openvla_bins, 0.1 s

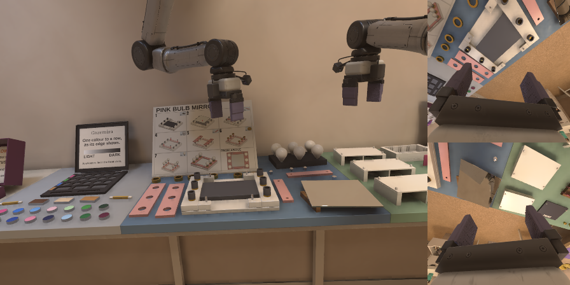R 423 -123 728, 8 97 24, 89 -17 42, 94. L 37 -81 752, 9 97 24, 52 16 -84, 94. Base. Camera 361, -8 -97 -24

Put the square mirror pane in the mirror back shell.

128 133 129 128 128 128 255 128 133 129 128 128 128 255 128 128 128
